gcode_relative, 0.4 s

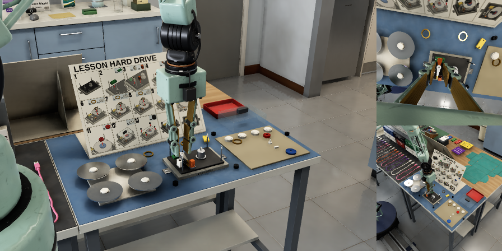R 712 194 62, 0 0 -100, 93 -38 0, 26. Base. Camera -110 -517 665, 69 57 -44, 64 -77 0

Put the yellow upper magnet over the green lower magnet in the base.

G91 G1 X56.9 Y15.2 Z30.3 A-0.2 B0.2 C24.7 S25.9
